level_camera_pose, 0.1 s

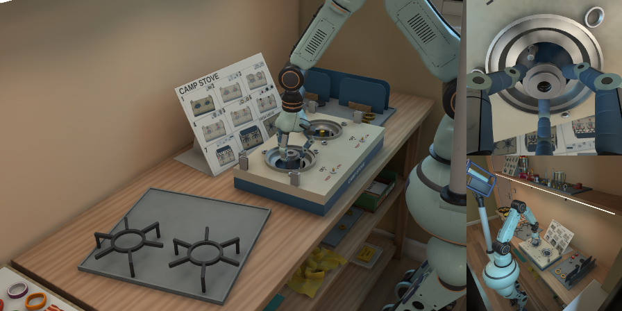R 142 795 1404, -1 100 0, -100 -1 -2, 50, tips 0 -32 146, 28 17 146, -29 17 147. Base. Camera 1714, -2 49 87, 100 4 0
R536699601499600500400499498050t500500500i500500500m500500500 B500500500

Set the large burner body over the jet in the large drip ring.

R536701601499600500400499498035t500510497i488493496m514491495
